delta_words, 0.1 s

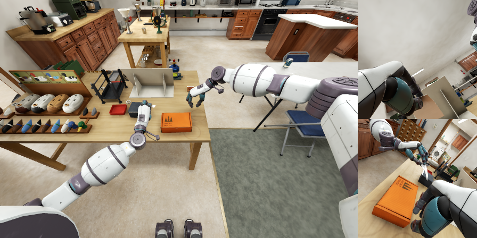R 111 575 613, -4 100 1, -100 -4 7, 16, tips 21 40 153, 30 76 155, 6 76 155. L -192 544 564, 0 40 92, -1 92 -40, 0, tips 21 -47 153, 30 -64 154, 5 -65 154. Base. Head 0 50. Camera 1534, 0 77 64, 100 0 0

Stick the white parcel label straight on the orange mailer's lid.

R right 0 close 1t500500500i500500500m500500500 L right 69 down 2 near 13 tipaway 0t501495499i500504499m500501500 B500500500
